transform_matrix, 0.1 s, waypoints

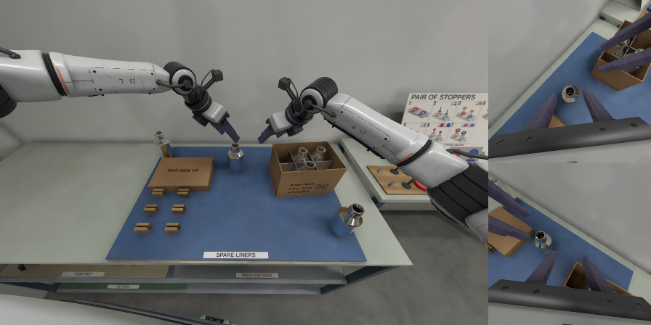R 655 -7 972, 47 34 -81, 59 -81 0, 66. L 638 145 978, 40 -31 -86, -57 -82 4, 66. Base. Head 9 45. Camera 150 12 1333, 70 11 -71, 15 -99 0
right matrix: 0.654 0.592 0.472 0.655 0.482 -0.806 0.343 -0.007 0.583 0.004 -0.812 0.972; gripper: 0.066
left matrix: 0.720 -0.568 0.399 0.638 -0.475 -0.822 -0.314 0.145 0.506 0.036 -0.862 0.978; gripper: 0.066
base: 0.000 0.000 0.000
head: 0.154 0.787

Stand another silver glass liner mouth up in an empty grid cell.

right matrix: 0.611 0.666 0.428 0.654 0.545 -0.746 0.383 0.093 0.574 -0.001 -0.819 0.970
left matrix: 0.834 -0.338 0.436 0.654 -0.282 -0.941 -0.189 0.249 0.474 0.034 -0.880 0.978
head: 0.144 0.782
